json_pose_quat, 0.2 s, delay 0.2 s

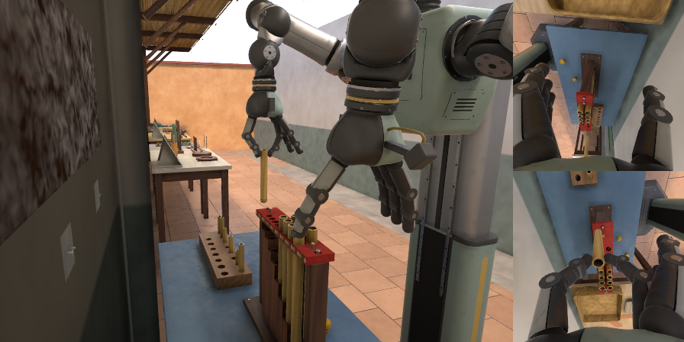R 446 -80 450, -1 0 -100, -100 0 1, 14, tips 0 -17 145, 23 84 143, 0 15 146, -23 88 141. L 475 356 416, -1 -17 -99, 100 -1 -1, 126, tips 0 76 145, 23 -74 147, 0 -74 147, -23 -74 147. Base. Camera 728 721 567, -30 -93 -20, -95 31 0
{"right": {"position": [0.446, -0.080, 0.450], "rotation": [0.002, 0.707, -0.708, -0.002], "gripper": 0.014, "thumb": [0.000, -0.017, 0.145], "index": [0.023, 0.084, 0.143], "middle": [0.000, 0.015, 0.146], "ring": [-0.023, 0.088, 0.141]}, "left": {"position": [0.475, 0.356, 0.416], "rotation": [0.055, 0.707, 0.703, -0.063], "gripper": 0.126, "thumb": [0.000, 0.076, 0.145], "index": [0.023, -0.074, 0.147], "middle": [0.000, -0.074, 0.147], "ring": [-0.023, -0.074, 0.147]}, "base": [0.000, 0.000, 0.000]}

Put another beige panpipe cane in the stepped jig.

{"right": {"position": [0.447, 0.009, 0.445], "rotation": [0.000, 0.707, -0.707, -0.004], "gripper": 0.000, "thumb": [0.000, -0.012, 0.144], "index": [0.023, 0.083, 0.143], "middle": [0.000, 0.008, 0.144], "ring": [-0.023, 0.087, 0.141]}, "left": {"position": [0.476, 0.356, 0.415]}}
